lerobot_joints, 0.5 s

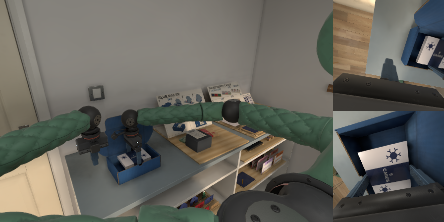R joints 84 3 -90 77 84 -88 -26, 792 238 71, 0 0 -100, 98 18 0, 108. L joints 98 69 -99 114 87 -84 55, 709 421 147, 10 2 -99, 18 -98 0, 0. Torso joints 659. Base. Camera 5 413 604, 85 -39 -34, -42 -91 -1
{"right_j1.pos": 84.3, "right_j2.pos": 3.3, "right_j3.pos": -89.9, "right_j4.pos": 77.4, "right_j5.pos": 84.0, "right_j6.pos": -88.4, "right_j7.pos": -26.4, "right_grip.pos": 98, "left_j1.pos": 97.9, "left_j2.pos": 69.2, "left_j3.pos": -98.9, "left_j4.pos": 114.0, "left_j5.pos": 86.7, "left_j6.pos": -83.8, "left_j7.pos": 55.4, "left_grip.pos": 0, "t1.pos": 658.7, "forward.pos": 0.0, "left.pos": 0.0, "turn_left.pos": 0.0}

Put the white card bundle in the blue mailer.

{"right_j1.pos": 81.7, "right_j2.pos": 3.0, "right_j3.pos": -91.4, "right_j4.pos": 76.5, "right_j5.pos": 81.8, "right_j6.pos": -85.9, "right_j7.pos": -26.8, "right_grip.pos": 93, "left_j1.pos": 97.9, "left_j2.pos": 69.3, "left_j3.pos": -99.0, "left_j4.pos": 114.0, "left_j5.pos": 86.6, "left_j6.pos": -83.7, "left_j7.pos": 55.5, "left_grip.pos": 2, "t1.pos": 659.5, "forward.pos": 0.0, "left.pos": 0.0, "turn_left.pos": 0.0}
